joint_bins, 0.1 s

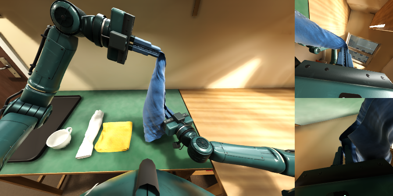R joints 43 51 -82 134 146 59 -92, 447 -84 959, 92 38 -11, -38 92 1, 8. L joints 72 27 -36 107 105 -69 -103, 414 -22 1230, 0 -95 -32, 3 -32 95, 2. Torso joints 374. Base. Head 0 40. Camera 114 0 1311, 77 0 -64, 0 -100 0

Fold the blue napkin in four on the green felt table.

131 136 128 129 131 115 130 10 128 129 128 127 129 128 130 0 128 128 128 128 128 128
